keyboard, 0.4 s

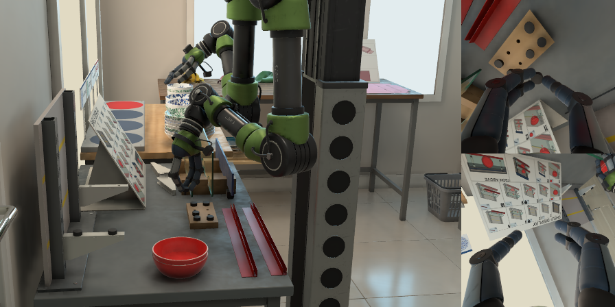R -182 305 1950, -55 53 -65, 59 -31 -75, 52, tips 0 -35 145, 12 34 147, -12 34 147. L -112 527 1518, -3 100 1, -65 -1 -76, 10, tips 0 15 145, 12 -13 147, -12 -12 147. Base. Camera 591, 1 28 96, 100 -2 0

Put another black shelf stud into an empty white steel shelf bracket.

L> a84 r31 s9 q8 j3 x10
